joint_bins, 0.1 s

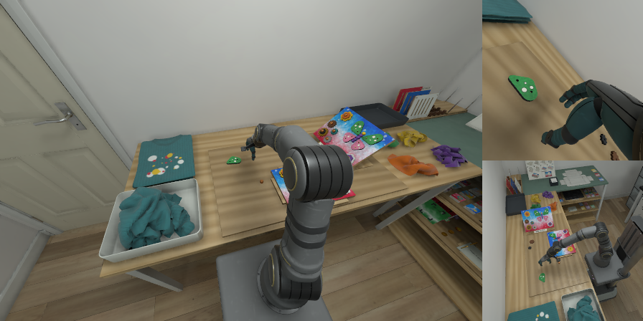R joints 17 14 9 107 7 23 -14, 541 -44 99, -1 0 -100, 100 0 -1, 57, tips 12 5 104, 18 74 105, 3 74 106. Torso joints 451. Base. Camera 17 139 624, 67 -17 -72, -25 -97 0

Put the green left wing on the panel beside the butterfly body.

109 139 117 118 113 129 155 180 128 128 128 128 128 128 128 128 128 128 128 128 128
